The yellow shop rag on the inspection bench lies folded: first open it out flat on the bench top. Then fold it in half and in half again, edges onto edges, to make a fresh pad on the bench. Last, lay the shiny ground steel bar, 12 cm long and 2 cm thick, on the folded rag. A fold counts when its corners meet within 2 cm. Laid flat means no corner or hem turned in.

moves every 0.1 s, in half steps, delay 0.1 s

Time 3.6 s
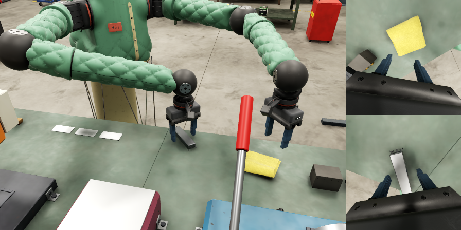C533 R508659456500600500411500455070e385570454 L579638425500600500457500590059e571576553

hold
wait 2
R499500504501500502460
R499500504500500500460
R501500504500500500460
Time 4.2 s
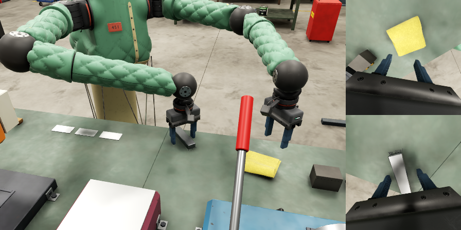C533 R508659456500600500411500455069e385570454 L579638425500600500457500590059e571576553

R501500504501498502460
R501500502500500500460
R498500501500500500470
hold
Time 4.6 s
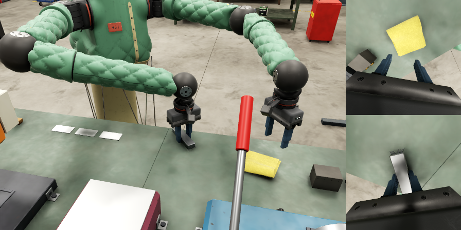C533 R508659456500600500411500455030e385571454 L579638425500600500457500590059e571576553

hold
R499496502 L499496502500496500500
R499482502 L499496502500484500500
R494464502498502501500 L499496504498470501500
R479450498498506501500 L497494505498462501500
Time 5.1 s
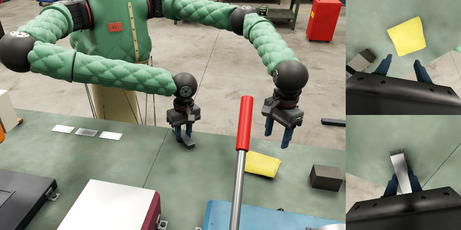C533 R508659456500600500411500454030e385570454 L579638425500600500452500588059e571576553

R459450495500510500500 L498494507500462500500
R434466487500516500500 L497494505500462500500
R417482484500520500500e437500499 L497496503500462500500
R414494480500520500500e430500501 L497498503500462500500
